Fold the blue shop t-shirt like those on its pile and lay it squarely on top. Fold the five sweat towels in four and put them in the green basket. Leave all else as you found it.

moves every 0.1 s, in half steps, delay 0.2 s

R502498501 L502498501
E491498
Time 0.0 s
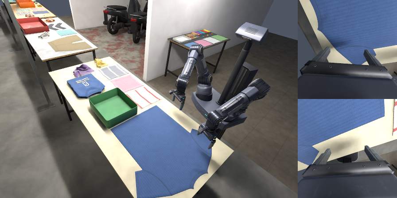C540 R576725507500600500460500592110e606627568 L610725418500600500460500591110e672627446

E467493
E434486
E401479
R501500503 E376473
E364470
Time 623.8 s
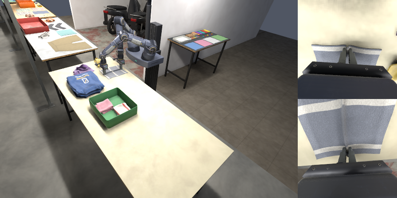C540 R432757696500600500436500577006e430622713 L389757660500600500436500577008e446646672

hold
hold
hold
L502506501498500499490
hold
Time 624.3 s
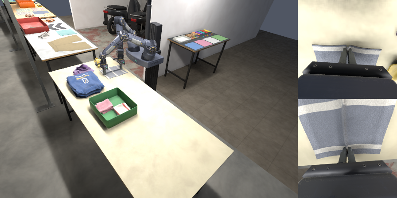C540 R432757696500600499436500577005e430622713 L389757660499600500436500577005e447646672

L503506503500500500500
hold
hold
R500500503 L503500503
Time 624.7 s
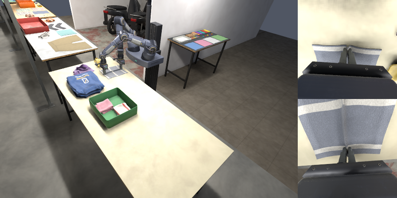C540 R432757696500600499436500577005e430622713 L389757660500600500436500577005e446646672

R502492504503500500500 L503492503503500500500
R502480504 L502480501
R500468503503500503500 L502466501503500503500
R500458503505500504500 L499456504505500504500
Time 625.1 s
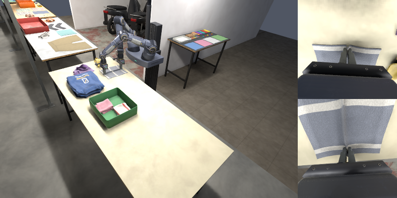C540 R432757696500600500436500577004e430622714 L390757661500600500436500577005e447645672

R502452504505500504500 L499452504505500504500
R499450504505500504500 L499450504505500504500
R498452506505500504500 L498450506505500504500
R498450506508500506500 L498448506508500506500
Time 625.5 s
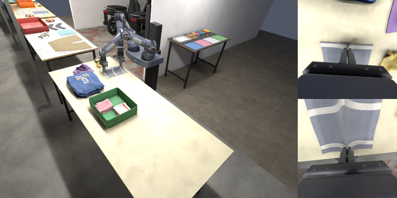C540 R432747697497600503436496577004e431615720 L389747661498600503436496577005e450639671

R498450506509500508500 L498450506509500508500
R498452506511500509500e511478527 L498450506511500509500
R498450506512500510500 L496450507512500510500
R495450509514500511500 L495450509514500511500
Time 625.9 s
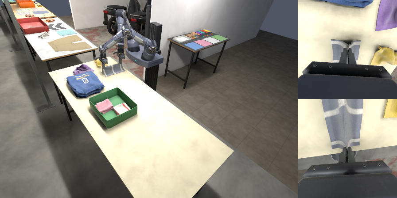C540 R431737698493599509437489577004e434609727 L388737662493599509437489577005e454633669

R494454511515500513500 L492452509515500513500
R491466514520500516500 L490464515519500515500
R489480517523500519500 L489480517522500518500
R489490514520500516500 L490492515520500516500
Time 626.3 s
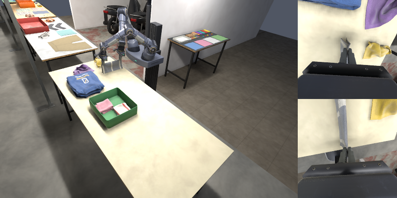C540 R430727699484597519438476575004e438605732 L387726664485597519438476575005e460627664

R493496512514500511500 L491494511515500513500
R496498507508500506500 L495496509508500506500
L499498504503500503500
hold
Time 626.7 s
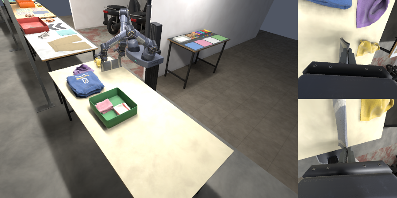C540 R427725702475592531442460571004e443606728 L385725666475592531442460571005e464627657

hold
hold
hold
R502500504
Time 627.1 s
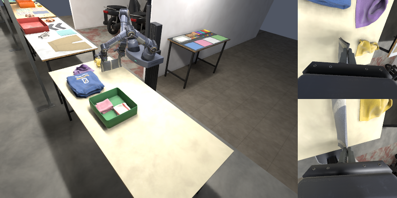C540 R427725702474591531442459570004e443606727 L384725667475591531442460570005e464628656

hold
hold
R502500501
hold
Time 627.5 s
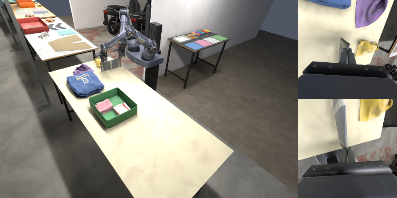C540 R427725702474591531442460571004e443606728 L385725667475591531442460571005e464628656

hold
hold
hold
hold
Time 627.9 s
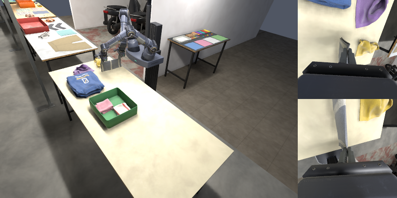C540 R427725702474591531442460571004e443606727 L385725667475591531442460571005e464628656

hold
hold
hold
R502506501502500501500 L502506501500500503500
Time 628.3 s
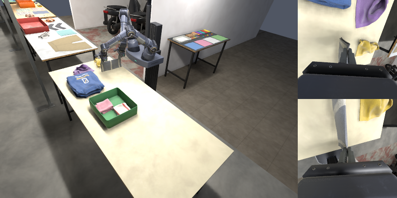C540 R427725702474591531442460571004e443606727 L385725667475591531442460571005e464628656

R503514500503500503500 L503514500502500504500
R507522495505500504500 L507522495505500504500
R512526489506500505500 L512524489506500505500
R518522481506500505500 L517522483506500505500
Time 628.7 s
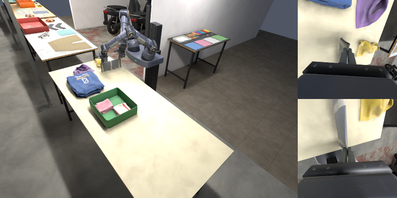C540 R428727702473591532442458570004e444607725 L385727666473591532442458570005e464628655

R522516476505500504500 L522516476506500505500
R523516475505500504500 L523514475506500505500
R522518476505500504500 L522516476506500505500
R521522478506500505500 L519522477506500505500
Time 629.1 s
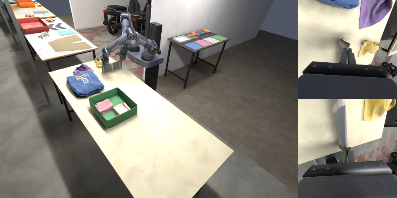C540 R430731698471589536444454568004e447612718 L388731663471589536444454569005e467631649

R519522480506500505500 L519524480506500505500
R518524481505500504500 L518524481505500504500
R518526481505500504500 L518524481505500504500
R517526483505500504500 L517526483505500504500
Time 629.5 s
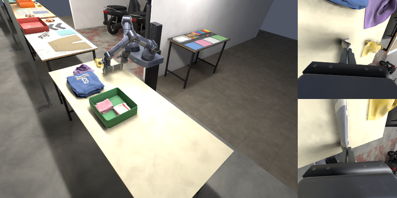C540 R435736692467586540445449566004e452618711 L393736657467586540446449566005e470635642

R517526483505500504500 L518528481505500504500
R518526481503500505500 L516526480505500504500
R517526483503500505500 L515524481505500504500
R517526483505500504500 L517526483505500504500
